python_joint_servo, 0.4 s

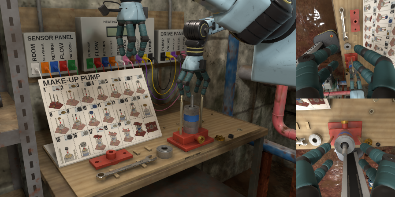R joints 94 32 -101 117 -92 80 11, 378 -59 217, 1 0 -100, -27 -96 -1, 53, tips 19 -35 131, 19 35 131, -19 35 131, -19 -34 131. L joints 136 52 -121 112 -63 87 31, 423 213 382, 0 0 -100, 93 -37 0, 29, tips 19 23 131, 19 -23 131, -19 -23 131, -19 23 131. Torso joints 793. Base. Camera -110 757 464, 63 -73 -28, -76 -65 0
right.servo_j([1.635, 0.550, -1.771, 2.034, -1.605, 1.392, 0.187])
right.gripper.move(0.053)
right.move_thumb(0.019, -0.035, 0.131)
right.move_index(0.019, 0.035, 0.131)
right.move_middle(-0.019, 0.035, 0.131)
right.move_ring(-0.019, -0.034, 0.131)
left.servo_j([2.367, 0.901, -2.107, 1.954, -1.100, 1.521, 0.533])
left.gripper.move(0.029)
left.move_thumb(0.019, 0.023, 0.131)
left.move_index(0.019, -0.023, 0.131)
left.move_middle(-0.019, -0.023, 0.131)
left.move_ring(-0.019, 0.023, 0.131)
torso.move(0.793)
base.move(0.000, 0.000, 0.000)

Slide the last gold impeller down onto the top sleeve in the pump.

right.servo_j([1.679, 0.786, -1.771, 2.134, -1.580, 1.422, 0.605])
right.gripper.move(0.054)
right.move_thumb(0.018, -0.034, 0.131)
right.move_ring(-0.019, -0.035, 0.131)
left.servo_j([2.368, 0.899, -2.105, 1.951, -1.097, 1.524, 0.532])
left.move_middle(-0.019, -0.022, 0.130)
left.move_ring(-0.019, 0.023, 0.132)
torso.move(0.792)
